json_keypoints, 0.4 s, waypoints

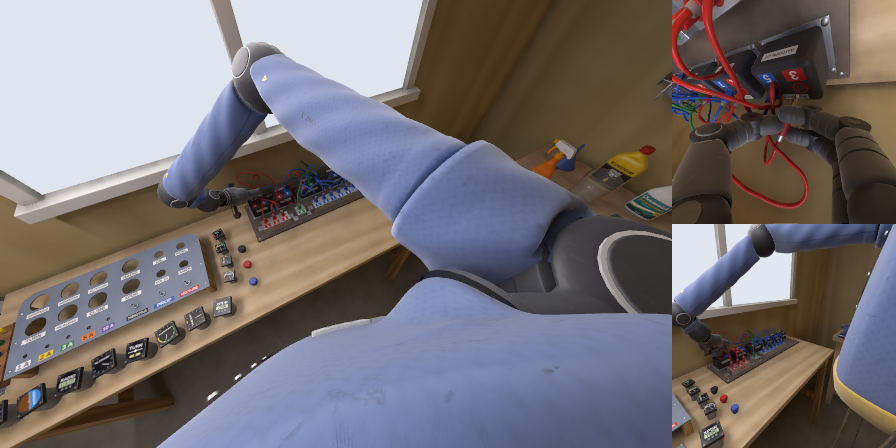R 864 45 119, 56 -48 -68, 42 87 -27, 0, tips 0 -12 160, 15 3 157, -15 13 162. Base. Head -24 57. Camera 123 -28 870, 50 -22 -84, -40 -92 0
{"arm": {"points": [796.8, 102.3, 200.7, 859.8, 36.4, 121.9, 868.1, 53.8, 116.6], "thumb": [0.0, -12.3, 159.8], "index": [15.2, 2.6, 157.1], "middle": [-15.2, 13.4, 161.7]}, "base": [0.0, 0.0, 0.000], "head": [-0.411, 0.988]}

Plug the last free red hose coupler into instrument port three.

{"arm": {"points": [797.0, 102.1, 198.2, 861.4, 35.5, 121.3, 869.8, 52.8, 115.8], "thumb": [0.0, -2.7, 153.2], "index": [15.2, 0.7, 156.0], "middle": [-15.2, 1.9, 156.2]}, "base": [0.0, 0.1, 0.001], "head": [-0.409, 0.987]}
